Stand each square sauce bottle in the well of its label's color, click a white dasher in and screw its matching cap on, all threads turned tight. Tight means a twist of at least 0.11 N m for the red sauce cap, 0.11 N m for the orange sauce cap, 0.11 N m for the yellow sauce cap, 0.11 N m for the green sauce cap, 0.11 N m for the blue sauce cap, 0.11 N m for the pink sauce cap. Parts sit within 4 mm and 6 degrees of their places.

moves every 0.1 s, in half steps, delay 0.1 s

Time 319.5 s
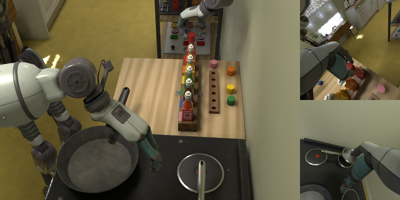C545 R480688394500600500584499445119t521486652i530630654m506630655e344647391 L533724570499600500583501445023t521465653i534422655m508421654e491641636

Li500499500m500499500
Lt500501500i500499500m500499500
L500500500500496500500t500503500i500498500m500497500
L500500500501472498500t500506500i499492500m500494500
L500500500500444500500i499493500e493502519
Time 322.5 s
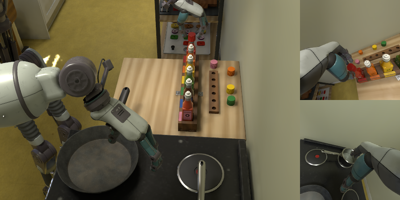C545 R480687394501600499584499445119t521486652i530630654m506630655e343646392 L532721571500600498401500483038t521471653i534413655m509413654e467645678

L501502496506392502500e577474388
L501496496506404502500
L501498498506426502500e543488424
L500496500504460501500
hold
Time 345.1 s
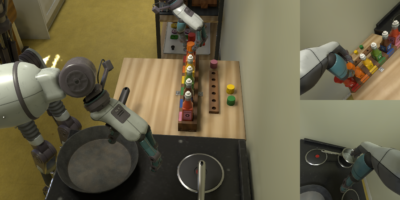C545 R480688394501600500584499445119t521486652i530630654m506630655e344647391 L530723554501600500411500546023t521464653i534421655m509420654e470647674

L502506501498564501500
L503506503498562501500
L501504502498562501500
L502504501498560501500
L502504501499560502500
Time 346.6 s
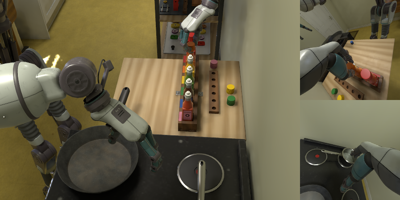C545 R480688394500600500584499445119t521486652i530630654m506630655e344646392 L530724554500600499582500557023t522464653i534421655m509420654e486649649

L501506498504616501500
L501506498504614501500e525490414
L499506498504600501500
L498504499502582499500
L498504499502548499500
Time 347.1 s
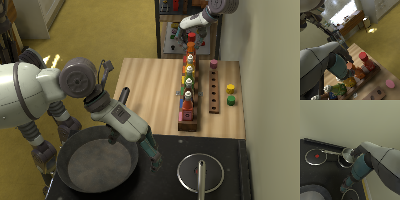C545 R480688394500600500584499445119t521486652i530630654m506630655e344647391 L531724553499600499592500461023t522464653i534421655m509420654e494647627

hold
hold
hold
Lt500488497i499508498m500504499
L500502500t500496499i500503499m500501499
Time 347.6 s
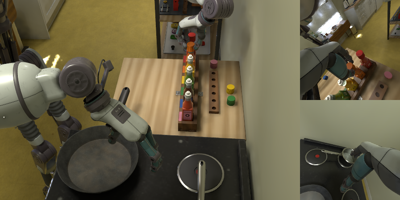C545 R480688394500600500584499445119t521486652i530630654m506630655e344647391 L530724553500600500582500442023t523464653i534421655m509421654e495647625

Lt500501500i500499500m500499500
hold
Li499499500m500499500
L499500502500496500500t500501500i500499500m500499500
L499500502500472500500t500503500i500497500m500497500e498496508
L500498500500440500500t500506500i500492500m500493500
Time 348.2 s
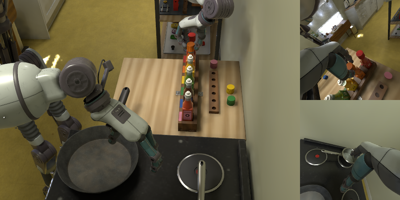C545 R480688394500600500584499445119t521486652i530630654m506630655e344647391 L530724553500600501584500445028t522467653i534419655m509419654e494647625

L502492501500412500500i500494500m500494501
L501490504499396502500t499502500m500497501e483506564
L503488505498388501500e474500582
L501490504498386499500m500501500e466500597
L499494504498386499500i500501500e457500607
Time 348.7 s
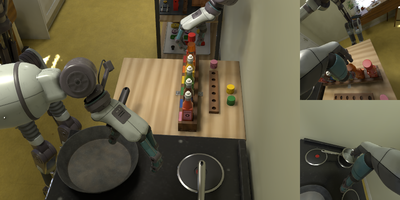C545 R480688394500600500584499445119t521486652i530630654m506630655e344647391 L531722554500600501596500527038t522471653i534413655m509413655e491648637

L498500501498386501500
L499498502496390499500
L501498502496394499500e443494599
L499498502496406499500
L498498499496420499500
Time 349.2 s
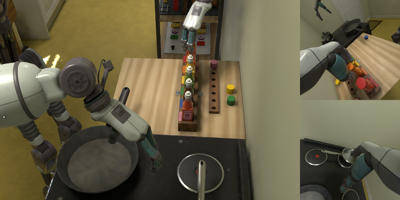C545 R480688394501600500584499445119t521486652i530630654m506630655e344646391 L530721554499600502530499595038t521471653i534414655m509413655e478647662

L498500499496426499500
L500500500499430498500
L500498500499436498500
L498498499499438498500
L498500499499438498500e485494519
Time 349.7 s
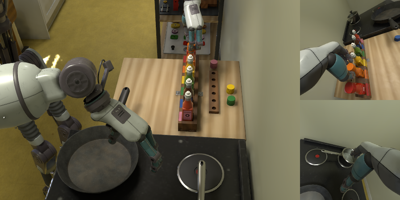C545 R480688394500600500584499445119t521486652i530630654m506630655e344646391 L530721554499600500467499594038t521471653i534414655m509413655e469647675

L498498499499438498500
L499498498499438498500
L499500498501438498500
L499500498500436500500
L501500498501428498500
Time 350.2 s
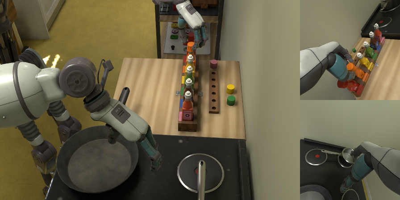C545 R480688394500600500584499445119t521486652i530630654m506630655e344647391 L530721554499600499421500562038t521471653i534414655m509413655e468646677

L501498498502422499500
L501500498502414499500
L501500498502402499500e555492419
L501500496502392499500
L502498494504388499500e565492387
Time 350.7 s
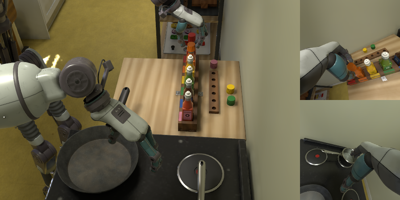C545 R480688394500600500584499445119t521486652i530630654m506630655e344647391 L530721554500600498401500487038t521471653i534414655m509413655e476646665

L499504496506394500500
L501500496506410500500e544502406
L501496498504436501500
L499496502504468501500
L497502503504490501500
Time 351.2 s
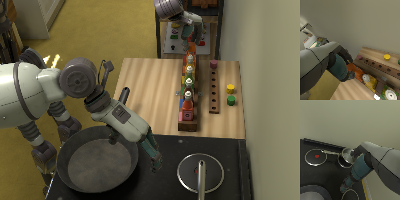C545 R480688394500600500584499445119t521486652i530630654m506630655e343646392 L530721553501600499438499422038t521471653i534414655m509413655e489646643

hold
hold
L501500498500500500500
Lt500498500i500504500m500502500
L500506500t500495500i500507500m500505500
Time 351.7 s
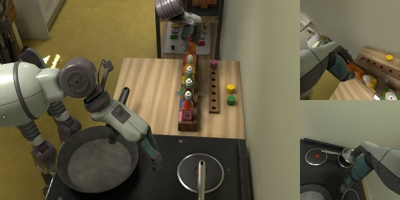C545 R480688394500600500584499445119t521486652i530630654m506630655e344646392 L530721553501600500439500421037t521471653i534414655m509413655e489646641

L499512502t500495500i500507499m500505500
L499514502t500495500i500503499m500505500
L500510500t500496500m500505500
Lt500501500m500505500
Lm500502500
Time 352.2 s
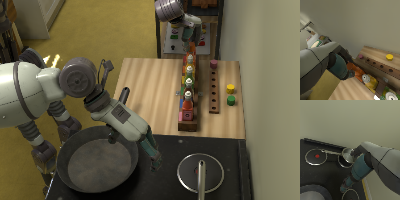C545 R480688394500600500584499445119t521486652i530630654m506630655e344646392 L530723553501600500439500421026t522466654i534419655m509421655e489647641

Lt500491498i499504499m500503498
L500502500500504500500t501480495i498508498m500506497
L500502500500528500500t501480495m500507497
L500502500500558500500i499509498e480490551
L499502502498586499500t502481495i499510498m499509497
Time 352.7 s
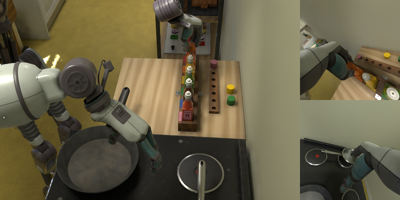C545 R480688394500600500584500445119t521486652i530630654m506630655e344646392 L530724553500600500429501429023t522464653i533419654m509422654e489647642

L499502504498604501500t502479494i499512497m499510496
L499504504498610501500t502476492i498512496m499511495e440500610
L499504504496610499500i498513496
L499504502496600499500m500511496
L499504502496590501500
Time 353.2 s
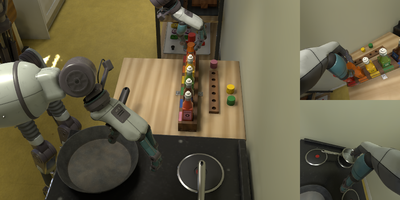C545 R480688394501600500584499445119t521486652i530630654m506630655e343646392 L530724554500600501401500515022t521463653i534420654m508422654e476646665

L499504502498582501500
L499504502498574501500e475498531
L501504502498566501500
L502504501498560501500
L502504501498558501500
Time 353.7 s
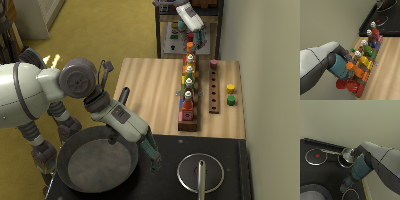C545 R480688394500600500584500445119t521486652i530630654m506630655e344647391 L530724554500600500433500574022t521463653i534420654m509422654e468647676

L502504501498560501500
L502504501498560501500
L502504501499560502500
L502504501499560502500e522498473
L501504498499566502500
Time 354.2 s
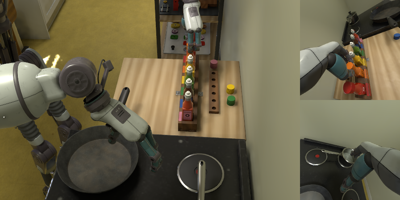C545 R480688394500600500584499445119t521486652i530630654m506630655e344647391 L530724554501600500480500598022t521463653i534420654m509422654e469648675

L501504498501572502500
L502504499501576502500
L502504499501588502500e548504428
L501504498501602502500
L501504498501612502500e557504393
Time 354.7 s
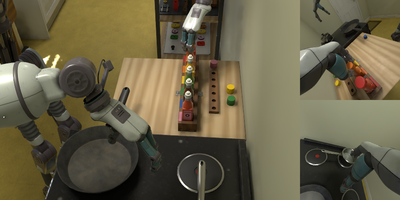C545 R480688394500600500584499445119t521486652i530630654m506630655e344647391 L530724554500600499549500587022t521463653i534420654m509422654e478648663

L501506498501616502500
L501506498502616501500e549498387
L499506498504616501500
L499504498504604501500e530492411
L499504498504586501500
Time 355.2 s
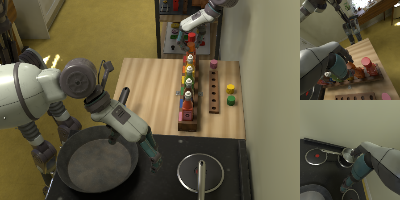C545 R480688394500600500584500445119t521486652i530630654m506630655e344647391 L530724553500600499600500502022t524463653i534420654m509424654e491649637

L499504502504554499500
L499504504504524499500i498514496m500507497
Lt495476492
hold
L501504504502504501500
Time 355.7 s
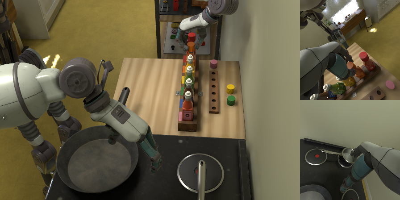C545 R480688394500600500584499445119t521486652i530630654m506630655e344647391 L530724553500600500596500471021t528463653i534419655m508426653e494648628

L501504504500524500500t493476492
L499504504500548500500e506492477
L499504502502544501500t492476492m500504498
hold
Lt488477492i498516495m501502499
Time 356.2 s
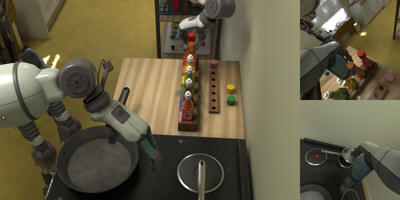C545 R480688394500600500584499445119t521486652i530630654m506630655e344646391 L530725553500600500586500450020t530463653i534418655m508427652e494647625

hold
Lt490480494i499514496
L501500504t495492498i500506499m500501500
L501500504500504500500t501500500i500500501m499500500
L501498504i500499500m500499500
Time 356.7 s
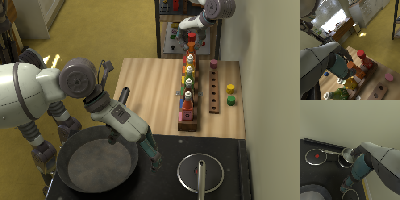C545 R480688394500600500584499445119t521486652i530630654m506630655e344647391 L530724553500600501586500449021t528463653i534417655m508428652e494647624

L499500502t502501500m500498500
Li500500499m500498500
L500498500t500502499i499499499m500497500
L501478496500494500500t498506500i499495500m500492501
L502452492500484500500t494511500i500491500m501486502
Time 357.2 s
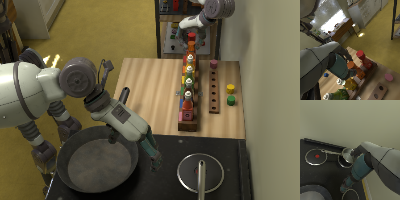C545 R480688394500600500584499445119t521486652i530630654m506630655e344646391 L530724554500600501586500448026t530466653i533415655m508425652e494647625

L508446477498458501500t493509501i500494500m501487502e501484498
L518460457496430501500t495504500i500498500e502492492
L526480441496414501500t497501500i500501500m501496500e503504490
L531494432496410501500e501510496
L533500430494410500500e498510506
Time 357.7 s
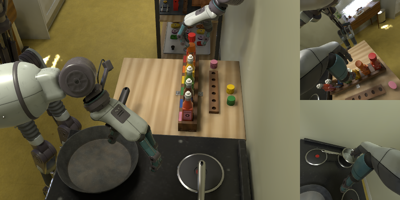C545 R480688394501600500584499445119t521486652i530630654m506630655e344646392 L534714543500600499600500499045t522475653i533408655m509410654e494644624

L535500431492410498500t499500500i500501500e498508516
L540500436493410496500e495504526
L543502441493410496500e494502530
L548502444493408496500e491496533
L556500446493408494500e492490531
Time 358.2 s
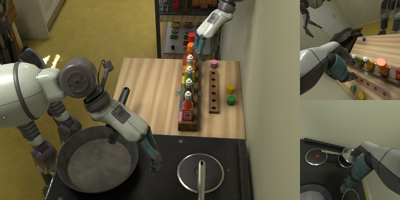C545 R480688394500600500584499445119t521486652i530630654m506630655e344647391 L545714526504600497569499572045t521475653i533409655m509409654e494646627

L558504451496410493500e494486523
L561510458496410493500e496480515
L556516467496418493500e495474509
L545528477498426493500e498470499
L536546481500438494500e502476486
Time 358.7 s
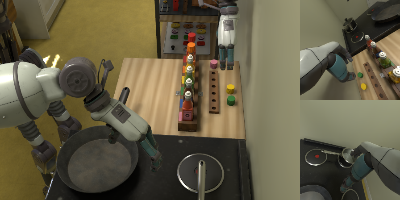C545 R480687394501600500584499445119t521486652i530630654m506630655e344646391 L561716516510600501497499600045t521475653i533410655m509409654e493640630

L534574482498460493500e508502471
L532600482497480495500e510530461
L523626490e511554459
L514626493e509562465
L509604498e507554475
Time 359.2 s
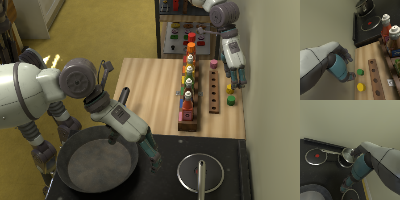C545 R480688394500600500584500445119t521486652i530630654m506630655e344646392 L568739512511599504471500596045t521475653i533410655m509409654e495644622

L502578501
L499542502
L498514499
L498502499501500498500
hold
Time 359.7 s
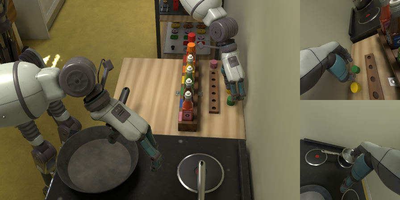C545 R480687394501600499584499445119t521486652i530630654m506630655e344646391 L569752512512599503471501596045t521475653i533410655m509409654e496653618

hold
L502510499t500498500i500503500m500502500
L500522500t500495500i500506500m500505500
L500536500i500506500
L502538501t500496500i500506500m500505500
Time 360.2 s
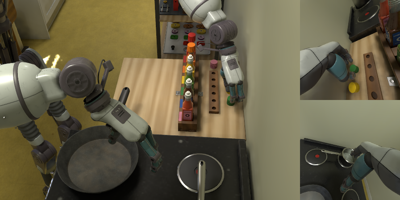C545 R480688394500600500584499445119t521486652i530630654m506630655e344647391 L569756512512599504471500596039t522472653i533414655m509412654e496654617

L500532500t500496500i500506500m500505500
L500522500t500496500i500506500m500505500
L500510500t500496500i500506500m500505500
Lt500496500i500506500m500505500
L500502500t500501500i500501499m500505500
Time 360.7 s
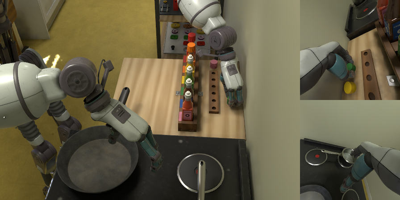C545 R480688394500600500584499445119t521486652i530630654m506630655e344647391 L569762511512599503471500596026t521467653i534422655m509420654e496659616

Lt500498500i500503499m499500500
Lt501491498i500505499m500502499
Lt501485496i499507498m500504498
Lt502484496i499508498m500505498
L500496500t502484496i498509497m499507497
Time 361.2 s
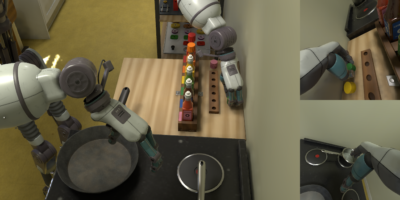C545 R480688394500600500584499445119t521486652i530630654m506630655e344647391 L569762511512599503471500596023t521466653i534423655m509421654e496659616

L500468500e500476506
L500434500i498510497e500456515
L498398499t502484496e498440524
L491386502t502483496e497438528
L487376503e494434531
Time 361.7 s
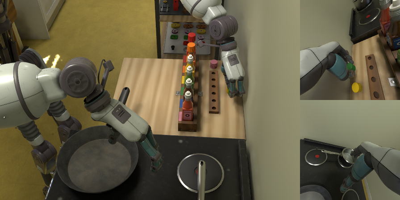C545 R480688394500600500584499445119t521486652i530630654m506630655e344646391 L569747511513599503471500596023t521466653i534424655m509422654e496651619

L482378504e491436533
L474378504e489438534
L467388506499498502500e486440536
L468414504499480502500
L470444504501462502500
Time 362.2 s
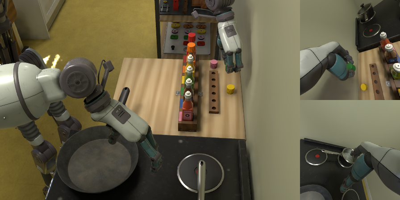C545 R480688394500600500584500445119t521486652i530630654m506630655e344647391 L562716513513599503469501595023t521466653i534423655m509422654e493634628

L472462503501450502500e489458511
L473472501501446502500e494490513
L475480502500442500500e499514510
L474486504500438500500e505532503
L470482504500428500500e508532492
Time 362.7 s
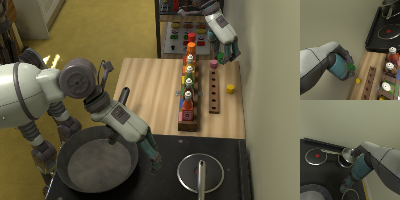C545 R480688394500600500584500445119t521486652i530630654m506630655e344647391 L555708514508599508429500570023t521466653i534423655m509422654e491627632

L461488506502418501500
L455494505502412501500
L451496504502410501500e512484433
L451506506504410501500e513486421
L453508506504410501500e512484414
